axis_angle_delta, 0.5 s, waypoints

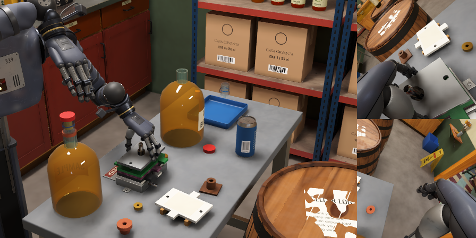R 494 34 459, 0 0 -100, 100 0 0, 96, tips 15 -12 123, 21 106 124, 4 106 125, -13 107 122, -28 104 102. L 394 311 99, 1 1 -100, -95 -30 -1, 91, tips 15 5 124, 24 -101 126, 6 -101 125, -10 -40 61, -21 -39 55. Camera 1517 -562 987, -65 60 -47, 68 73 0

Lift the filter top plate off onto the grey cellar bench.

right position: 0.0 0.0 0.0
left position: 0.0 0.0 1.1; rotation: 0.88 -0.37 0.30 0.1; gripper: 7.6; thumb: 0.1 -3.0 0.1; index: -0.1 1.5 0.2; middle: 0.0 1.4 0.0; ring: 0.0 -0.1 -0.3; little: 0.0 -0.2 -0.4
